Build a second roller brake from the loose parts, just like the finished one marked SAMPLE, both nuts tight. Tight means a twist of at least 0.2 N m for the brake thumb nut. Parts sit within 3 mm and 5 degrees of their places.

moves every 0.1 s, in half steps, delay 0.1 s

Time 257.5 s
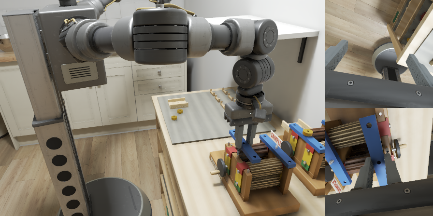C527 R551606389500600500402500482022e498525365 L503593610500600500533500406110e448504629

R490500493
R490500493
R489500495
R491500496
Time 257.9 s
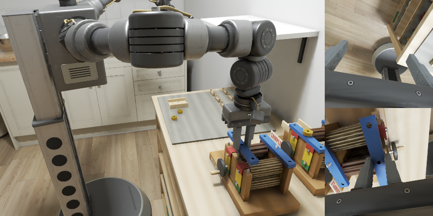C527 R549606387500600500402500482022e496525364 L503593610500600500533500406110e448504629

R492500494
R490500493
R492502494501500498500
R496504498
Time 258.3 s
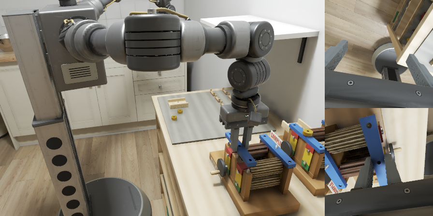C527 R547607386500600500402500482022e494526362 L503593610500600500533500406110e448504629

R500506500
R500508500
R500508500
R498506499
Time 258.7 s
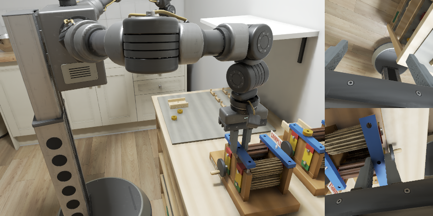C527 R547608386501600500402501482022e494527361 L503593610500600500533500406110e448504629

R498506499
R498508499
R500510500
R500512500
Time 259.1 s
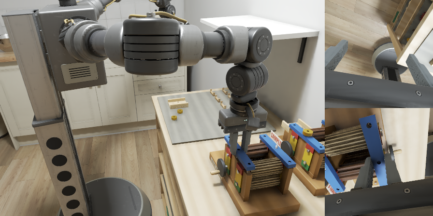C527 R547609385501600500402501482022e493527361 L503593610500600500533500406110e448504629

R500510500
R499510502
R499510502
R500510500
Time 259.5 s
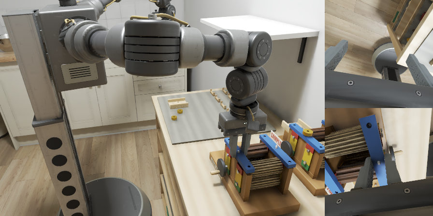C527 R547612386501600500402501482022e494528361 L503593610500600500533500406110e448504629

R500508500
hold
hold
hold
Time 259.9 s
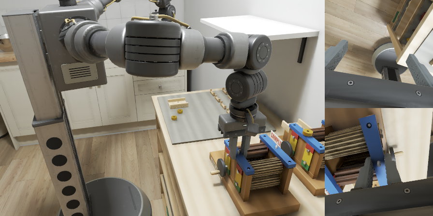C527 R547613386500600500402501482022e494529362 L503593610500600500533500406110e448504629

R500500500500500500510
R500500500500500500508
hold
hold
hold
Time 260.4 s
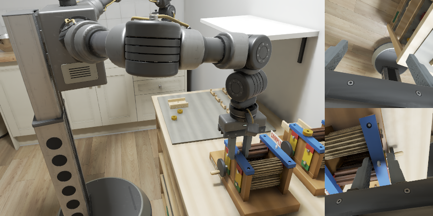C527 R547613386501600500402501482030e494529362 L503593610500600500533500406110e448504629

hold
R500480500
R497462505500498500540
R488454532500490500540e497478501
R476462562500480500540e506474510
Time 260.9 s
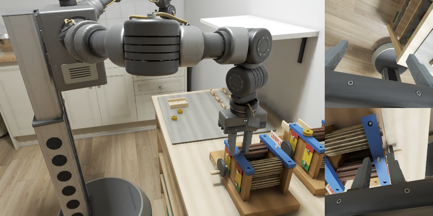C527 R547609386501600501402501481030e494528361 L503593610500600500533500406110e448504629

R467476593499470502540
R460490612499464502538
R458504624502460501500
R458514624502460501500
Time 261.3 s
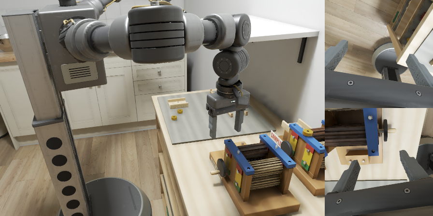C527 R540604405500600500408500461082e496523364 L503593610500600500533500406110e448504629

R459520623502462501500e554482558
R459524623500460500500e561480571
R458526624502460501500e564482583
R460528625502460501500e567492594
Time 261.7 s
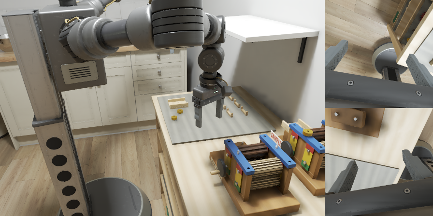C527 R532608429501600500422500438084e506520375 L503593610500600500533500406110e448504629

R461528623502462501500e565500602
R463528624502462501500e563500612
R463528623502462501500
R466526626500460500500
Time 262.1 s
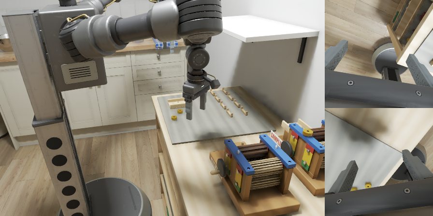C527 R525614453500600500440500420084e520519395 L503593610500600500533500406110e448504629

R466526626500460500500
R469526625500462500500
R470526623502462501500e522516631
R471526624502462501500e512516633
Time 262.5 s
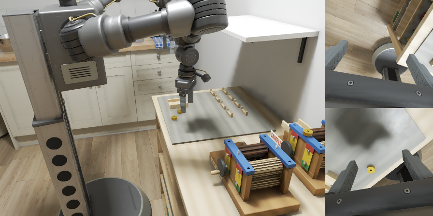C527 R519619478500600499464499407084e528521422 L503593611500600500533500406110e448504629

R476526624502462501500e502518631
R478526625500462500500e494522629
R481526627501460498500e485522629
R485526624501462498500e477522623
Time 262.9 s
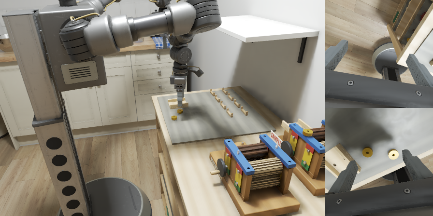C527 R513625506499600499493499400084e528526455 L503593610500600500533500406110e448504629

R492524619503464499500e472520609
R496524606503468499500e467518598
R500526576501476498500e473518572
R501530543501486498500
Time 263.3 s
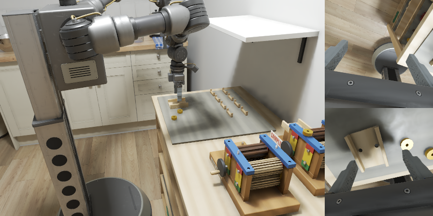C527 R512630525500600500514500401084e524529471 L503593611500600500533500406110e448504629

R502520514
hold
R501500498
hold
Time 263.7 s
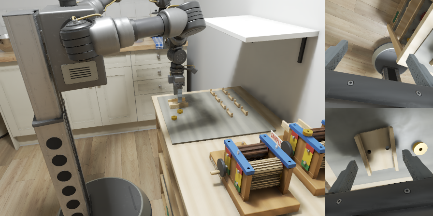C527 R512633528500600500518500402084e522532477 L503593610500600500533500406110e448504629

hold
R502510501
R502520501
R501528498
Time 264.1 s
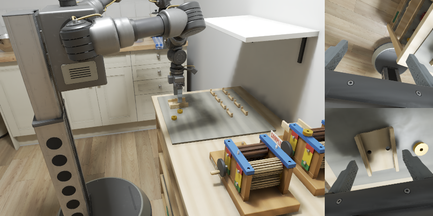C527 R512634529500600500517500402084e522532477 L503593611500600500533500406110e448504629

R500530500
R500530500
R500524500
R499514497
